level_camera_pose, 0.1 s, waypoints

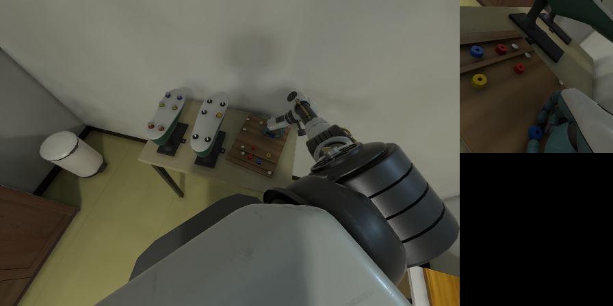R 208 776 518, 0 100 0, -99 0 11, 15, tips 17 26 107, 17 68 108, 6 43 74, -10 40 66, -21 39 60. Base. Head -33 61. Camera 785, 0 88 48, 100 0 0
R552694380500600500401500511015t500500500i500500500m500500500r500500500l500500500 B500500500 E500500

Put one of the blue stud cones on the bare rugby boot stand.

R552694380500600500401500511016t500499500i500499500m501500499 E501500
